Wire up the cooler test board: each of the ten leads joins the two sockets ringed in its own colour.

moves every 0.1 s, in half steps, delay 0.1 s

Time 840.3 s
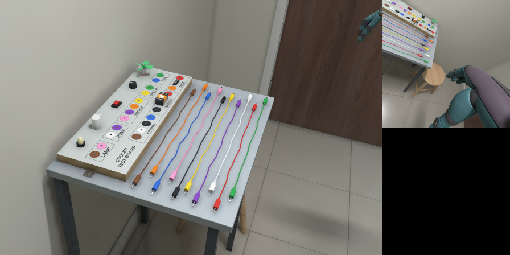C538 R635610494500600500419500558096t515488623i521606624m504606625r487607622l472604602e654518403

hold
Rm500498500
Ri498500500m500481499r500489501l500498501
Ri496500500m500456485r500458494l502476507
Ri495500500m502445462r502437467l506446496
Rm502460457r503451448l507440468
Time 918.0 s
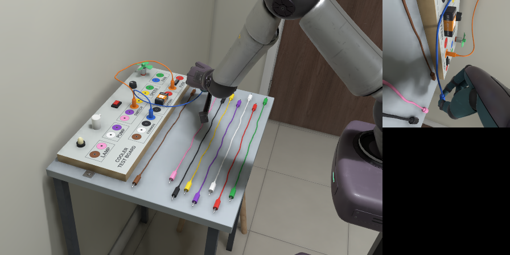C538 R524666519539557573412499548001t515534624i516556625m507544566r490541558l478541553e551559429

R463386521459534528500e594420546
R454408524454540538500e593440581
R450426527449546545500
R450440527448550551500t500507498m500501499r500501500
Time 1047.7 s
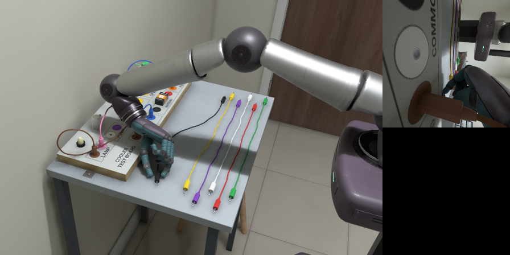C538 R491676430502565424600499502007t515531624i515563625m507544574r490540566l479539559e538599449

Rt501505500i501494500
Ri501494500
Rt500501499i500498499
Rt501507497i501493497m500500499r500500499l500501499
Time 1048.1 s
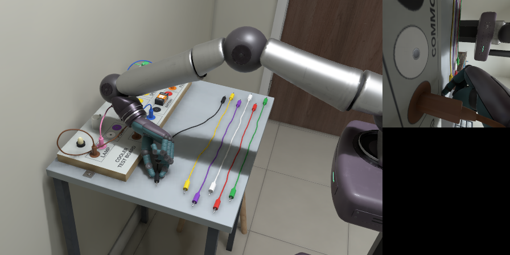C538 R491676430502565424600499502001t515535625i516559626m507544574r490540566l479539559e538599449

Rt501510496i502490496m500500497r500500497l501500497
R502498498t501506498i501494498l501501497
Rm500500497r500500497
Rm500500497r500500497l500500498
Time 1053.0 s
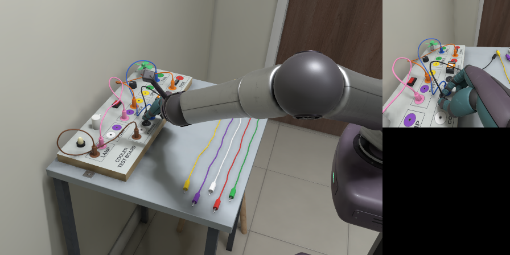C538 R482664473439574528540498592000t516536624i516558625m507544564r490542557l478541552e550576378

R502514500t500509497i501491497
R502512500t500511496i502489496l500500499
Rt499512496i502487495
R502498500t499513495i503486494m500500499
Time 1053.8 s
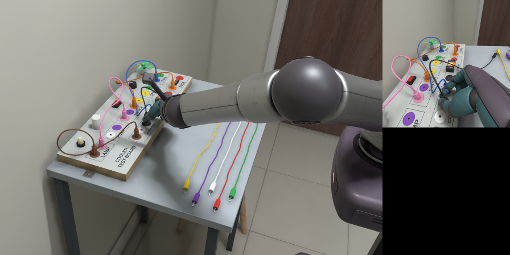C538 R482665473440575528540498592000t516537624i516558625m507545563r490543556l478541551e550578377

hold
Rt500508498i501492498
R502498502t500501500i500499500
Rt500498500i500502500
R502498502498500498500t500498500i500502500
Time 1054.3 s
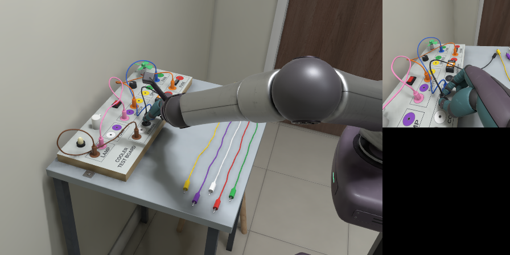C538 R482665473439575528540498592001t515536624i516559626m507545563r490543556l478541551e550578377

R500494502494500485500
R497488504486500470500
R495484505480500459500t500499500m500500502r500499501l500499501
R493480507478500454500t500498500i500501500r500500503l501498502
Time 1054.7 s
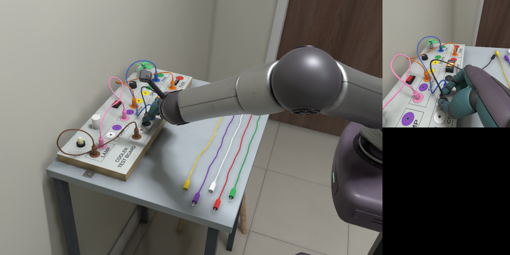C538 R482665473445579526540498592004t515534624i516560626m507545563r490543556l478541551e550574382

R493478507476500454500l501498502
R493478507476500454500m500500502r500500502l500500502
R493480507476500454500t500499500m500497504r500500502l500500502
R493484505476500456500i499501500m499498505r500498505l500500504
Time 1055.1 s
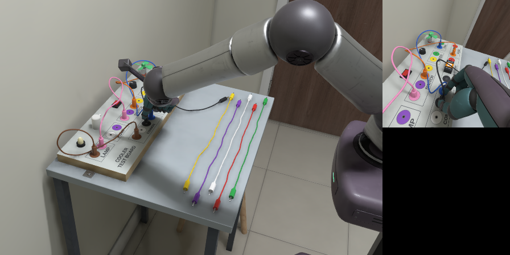C538 R482662474467593516540498592006t515532624i516562626m507545565r490543559l478539553e549564399

R495488503483500467500m499500503
Rm500500502r500498503
Rm500500502r500500502l501500502
Rm500500502r500500502
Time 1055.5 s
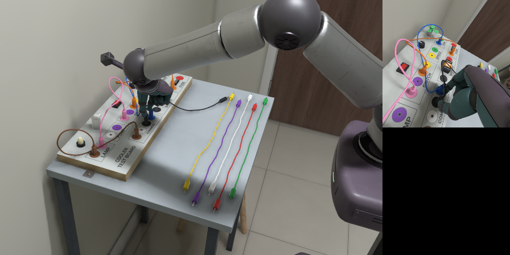C538 R481661474486599506540500592006t515532624i515563626m506543569r490541564l478539557e547564409

Rm500500502l500500502
Rm500500502
Rm500500502l500500501
Rt500504500i501494500m500501503
R502500502
R501502504i501494500
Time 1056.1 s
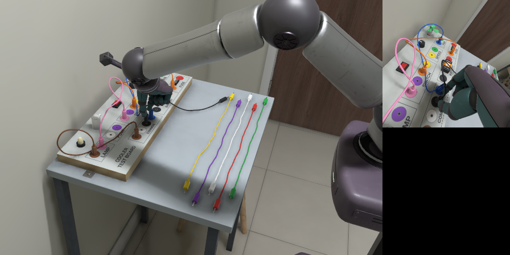C538 R481661474488599506540500592005t515533624i515562626m507543573r490541566l478539559e547564409

Rt500503501i501494500
Rt500503501i501494500
Rt500504500i500495499
R502502500t500504499i500495499
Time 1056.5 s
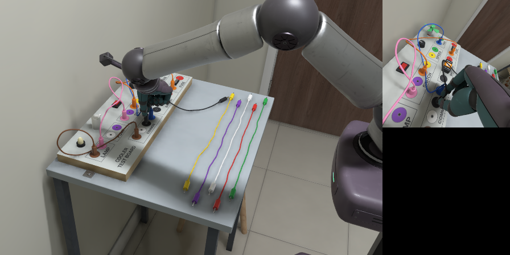C538 R481661475488599506540500592000t515536625i517554626m507544575r490541566l479539559e546564409

R502508500t501510497i502490497m500500498r500500499l500500499
R502514500t501514495i502487495m500500497r500500497l501500497
R504514501t501515495i502485495m500500497
Rm500500497r500500497l501501497
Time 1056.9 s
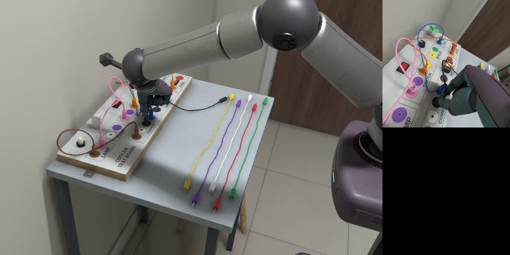C538 R481661475487599506540500592000t515537625i517552626m507544573r490541565l479539558e546565409

Rm500500497r500500497
Rm500500497l500500498
Rm500500497r500500497l500500498
hold
R502514500m500500497r499500497l500501498
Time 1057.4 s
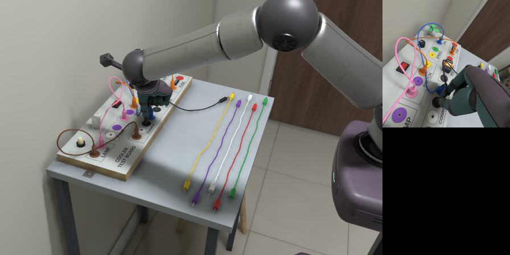C538 R481662475487599506540500592000t515537625i516552626m507544568r491541560l479540554e546565409

R502520500
R504526501m500500497r500501498l500501498
R504532499
R506538499
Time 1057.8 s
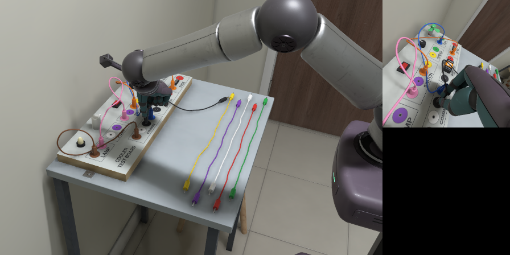C538 R481662475487599506540500592000t514537625i516552626m507544565r490541558l478541552e546565409

R506542499m500501499r500501499l500501499
R504536499
hold
R504528499
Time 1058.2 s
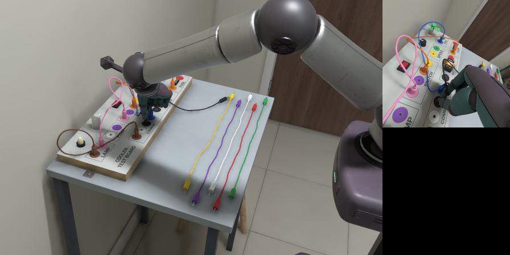C538 R481663475486599506540500592000t514537625i516552626m507545563r490542556l478542551e545566409

R504512499
R504504499
R504502501
hold
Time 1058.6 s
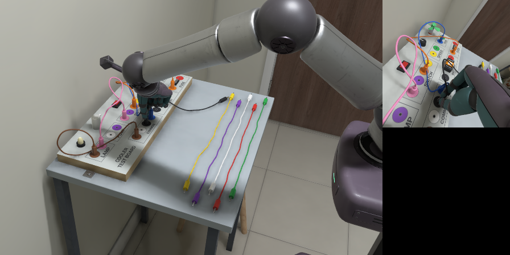C538 R481663475487599506540500592000t514537625i516552626m507545563r490542556l478542551e545566409

hold
hold
R504498501
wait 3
Rt502513496i502488496r499501500l500500501
Rt502507498i501495498m500499504r500499502l501499503
Rt501498499i499506499m500498508r500498506l501497504
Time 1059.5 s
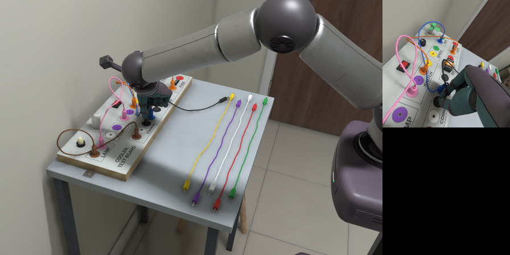C538 R481663475487599506540500592000t514537625i516552626m507545563r490542556l478542551e545566409

Rt501494499i499512500m500500507r500498508l501498507
Rt501493499i499511499m500500506l500499504
Rt500495500i499507500m500499503r500500504l500500503
Rm500500502l500500502
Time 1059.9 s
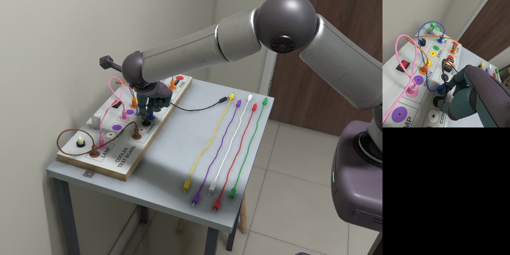C538 R481663475488599506540500592007t515531624i516562625m507544572r490540564l479540558e545566409

Rt500500501m499500502
R502494502
R504482501t500501500m500500501
R510462503i500501501
R517438507
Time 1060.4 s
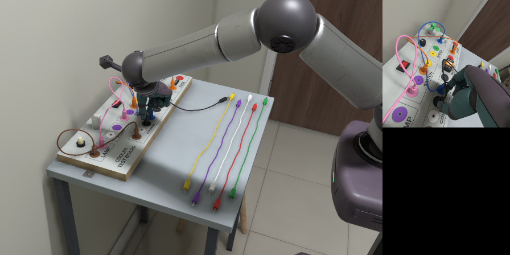C538 R481663475488599506540500592008t515530625i515563625m506543574r490540566l478540559e546565409

R532424519499494494500
R553422538493480481500i500499500
R574432558489464468500
R588448572488452456500
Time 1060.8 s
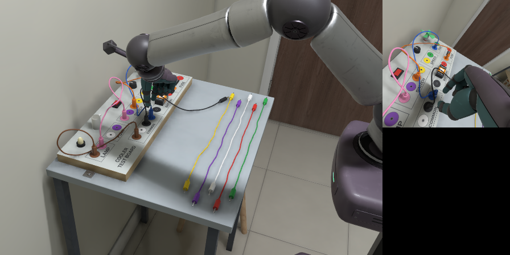C538 R484653476489599505538500592008t515531624i515564626m507543574r490540566l479540559e551558410

R594464575489446450500
R594480573494442445500
R592492572496440443500
R593500570503440442500
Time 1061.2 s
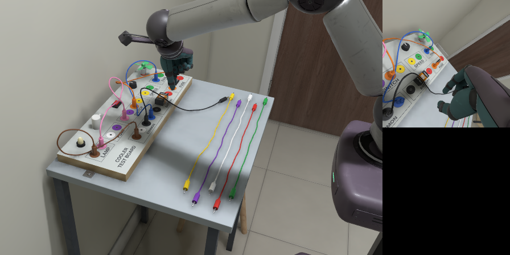C538 R500645488516599499509499600008t515531624i515563626m507543575r490540566l479540559e557551418

R593508568507440442500
R593516566512440443500
R590524562518438444500
R588534560522438447500
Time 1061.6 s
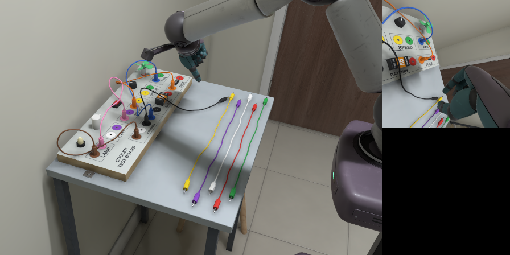C538 R516645500545588513475499597008t515531624i515563626m506543575r490540566l479540559e559549421

R583548555528438450500e465536462
R578568550529442454500
R567586538528448460500
R549598525520462473500
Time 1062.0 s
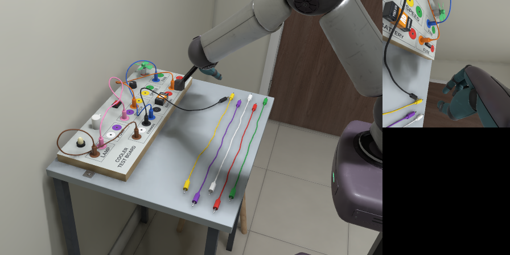C538 R530652511559569543443498582008t515531624i515563626m506543575r490540566l479540559e555553416

R532596515513478484500
R517584509507490493500
R509564505
R506538503
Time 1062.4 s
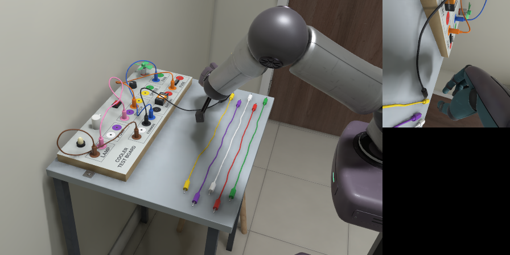C538 R536665515559557558430499572008t515531624i515563626m506543575r490540566l479540559e542573406

hold
hold
hold
hold
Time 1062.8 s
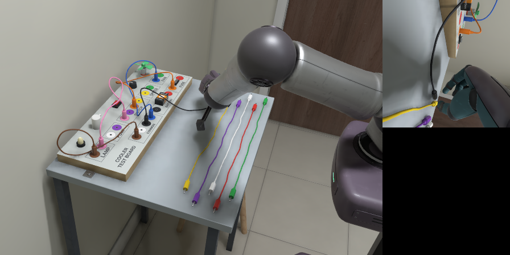C538 R537671516559555559430499571008t515531624i515563626m506543575r490540566l479540559e539579404

hold
R502500500
R500504502
R499510504
R499514504
R502514502
R502514500
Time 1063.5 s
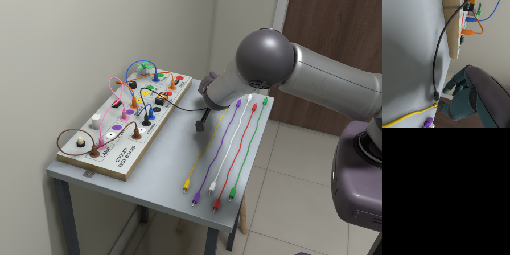C538 R536673516559555559430499571008t515531624i515563626m506543575r490540566l479540559e538581405

R502514500
R502516500
R502516500
R504512501
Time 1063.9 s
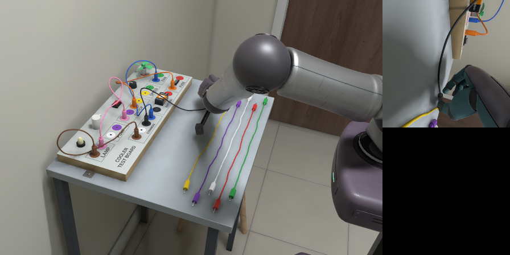C538 R536676516559555559430499571008t515531624i515563626m506543575r490540566l479540559e538583405

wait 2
R502502500498500502500
R502500500500500500500i500500499
Rt501499500
R502500500500500500500
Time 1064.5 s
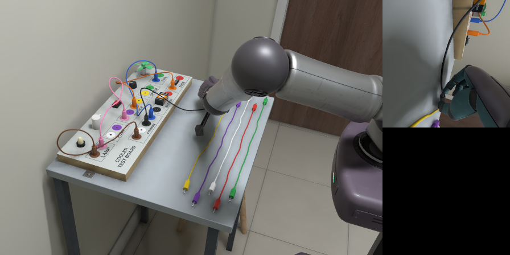C538 R536676516558556559430499571007t514531624i515563626m507543575r490540566l479540559e537584404

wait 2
Rt502499501i500500501
Rt501504501i500497501
Rt501504500
R504498503t501506500i501494500
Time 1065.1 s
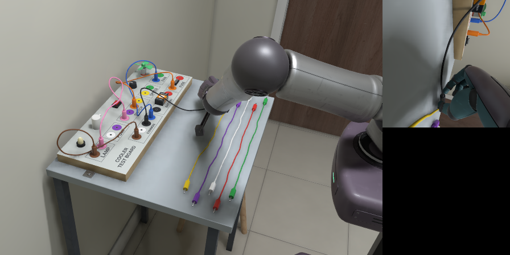C538 R536676516558556559430499571007t514531625i515563626m507544575r490540566l479540559e537584404

Rt501507500i501493500
Ri501493500
Rt501503498i501495498
Rt501508496i502490496m500500498r500500498l500500499
